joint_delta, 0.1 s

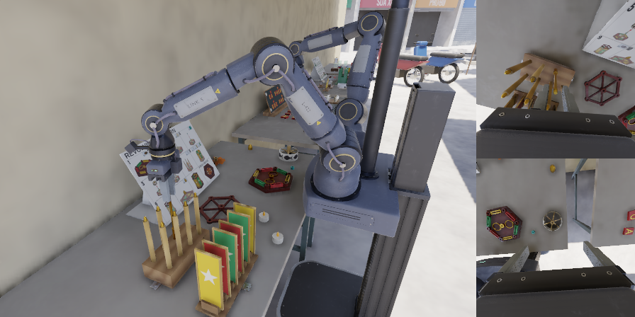R joints 11 -3 -1 105 -20 75 -7, 341 -351 1148, 0 0 -100, 0 -100 0, 110. L joints 18 31 -15 75 -10 64 -12, 481 476 1033, 1 0 -100, 25 -97 0, 26. Torso joints 584. Base. Camera 8 988 1460, 40 -81 -43, -90 -43 -2

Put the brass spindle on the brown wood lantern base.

L510519500516503462499500 B500500500
